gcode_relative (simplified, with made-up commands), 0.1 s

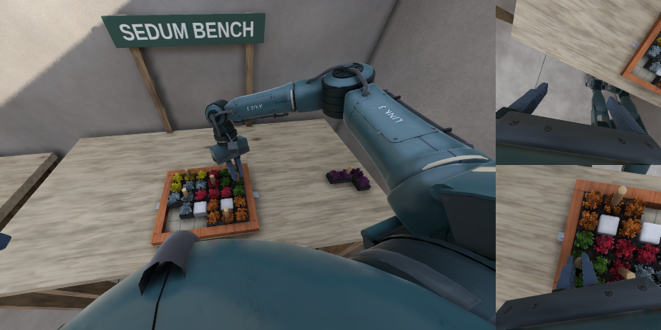R 443 -112 921, -36 -8 -93, -22 98 0, 14. L 309 361 1095, 0 0 -100, 0 -100 0, 110. Base. Head -20 48. Camera 103 -27 1357, 63 -23 -74, -34 -94 0

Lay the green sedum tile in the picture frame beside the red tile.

T1 G91 G1 X0.0 Y0.0 Z0.0 A0.0 B0.0 C0.0 S25.4
